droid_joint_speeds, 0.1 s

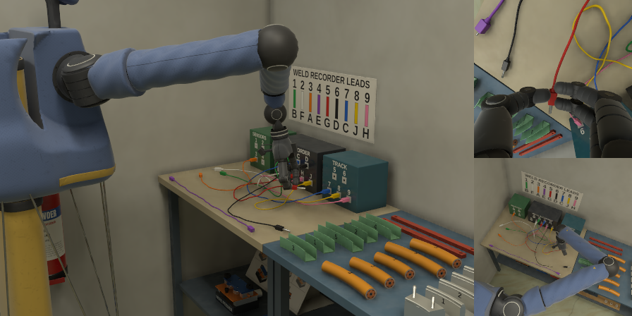R joints 109 52 -124 115 -72 -9 111, 703 -388 107, 14 -15 -98, 76 64 1, 5, tips 0 -15 159, 15 11 159, -15 14 160. Torso joints 770. Base. Camera -502 -1916 739, 52 81 -26, 84 -55 -2

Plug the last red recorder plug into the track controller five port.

[0.09, 0.08, 0.02, -0.11, 0.24, 0.08, -1.18, 1.00, 0.000, 0.000, 0.000, 0.000, 0.000, 0.000, 0.000, 0.000, 0.000, -0.018, 0.000, 0.000, 0.00]
